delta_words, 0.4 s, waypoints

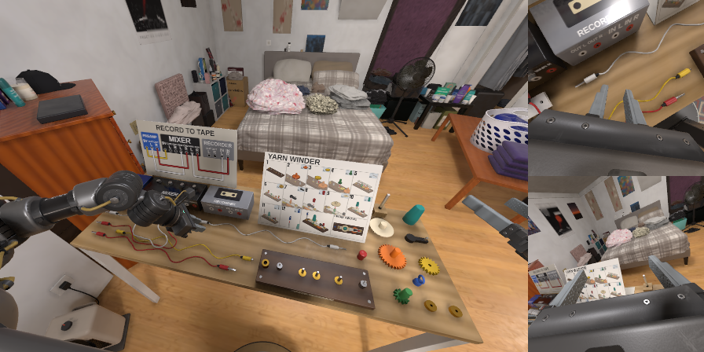R 472 290 243, -11 7 99, 98 18 10, 110. L -232 565 376, 34 88 34, 59 8 -80, 28. Base. Camera 1439, 0 66 75, 100 0 0

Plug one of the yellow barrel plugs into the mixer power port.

R right 0 tipaway 0 L right 108 down 8 near 78 tipnear 3 cw 27 tipright 3 B500500500
